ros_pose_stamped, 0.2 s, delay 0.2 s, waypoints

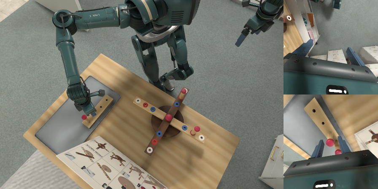R 206 -623 99, 1 -1 -100, 100 0 1, 46. L 398 123 312, 0 0 -100, 0 100 0, 110. Base. Camera 606 -571 965, -34 21 -91, 56 83 -2
right_pose: {position: {x: 0.2063, y: -0.6228, z: 0.0986}, orientation: {x: 0.709, y: 0.706, z: 0.002, w: 0.006}}
right_gripper: {position: 0.0464}
left_pose: {position: {x: 0.3980, y: 0.1235, z: 0.3119}, orientation: {x: -0.001, y: 1.000, z: 0.000, w: 0.000}}
left_gripper: {position: 0.1100}
base: {forward: 0.0000, left: 0.0000, turn_left: 0.000}

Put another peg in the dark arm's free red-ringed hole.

right_pose: {position: {x: 0.2062, y: -0.6227, z: 0.0990}, orientation: {x: 0.709, y: 0.706, z: 0.002, w: 0.006}}
right_gripper: {position: 0.0154}
base: {forward: 0.0000, left: 0.0002, turn_left: 0.000}
